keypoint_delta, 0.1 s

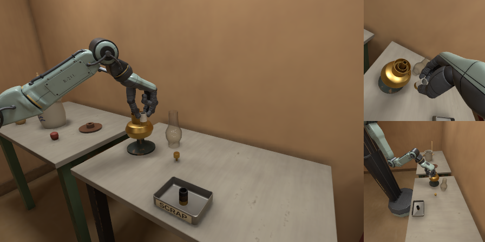R -151 262 722, 1 100 0, 74 -1 68, 17, tips 19 36 149, 30 72 150, 8 73 150, -13 51 68. Camera 463, 0 38 92, 100 1 0

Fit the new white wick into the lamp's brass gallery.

R485465536510501509488501489t501512497i499495498m500495498r500501499
